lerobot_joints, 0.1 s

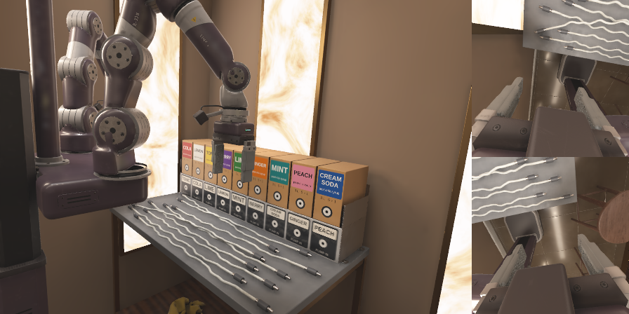R joints 43 5 -1 136 0 40 -43, 252 -367 341, 0 0 -100, 0 -100 0, 94. L joints 43 3 2 133 0 42 -43, 252 367 349, 0 0 -100, 0 -100 0, 94. Torso joints 791. Base. Camera -192 -848 488, 68 72 -16, 73 -68 5
{"right_j1.pos": 42.9, "right_j2.pos": 5.3, "right_j3.pos": -1.1, "right_j4.pos": 135.6, "right_j5.pos": 0.0, "right_j6.pos": 40.3, "right_j7.pos": -42.8, "right_grip.pos": 100, "left_j1.pos": 42.9, "left_j2.pos": 2.5, "left_j3.pos": 2.0, "left_j4.pos": 133.1, "left_j5.pos": 0.0, "left_j6.pos": 42.4, "left_j7.pos": -42.9, "left_grip.pos": 100, "t1.pos": 791.4, "forward.pos": 0.0, "left.pos": 0.0, "turn_left.pos": 0.0}

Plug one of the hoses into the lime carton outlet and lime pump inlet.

{"right_j1.pos": 42.9, "right_j2.pos": 4.9, "right_j3.pos": -1.6, "right_j4.pos": 135.5, "right_j5.pos": 0.0, "right_j6.pos": 41.2, "right_j7.pos": -42.8, "right_grip.pos": 100, "left_j1.pos": 43.1, "left_j2.pos": 2.1, "left_j3.pos": 1.8, "left_j4.pos": 132.8, "left_j5.pos": 0.0, "left_j6.pos": 43.3, "left_j7.pos": -43.1, "left_grip.pos": 100, "t1.pos": 767.0, "forward.pos": 0.0, "left.pos": 0.0, "turn_left.pos": 0.0}
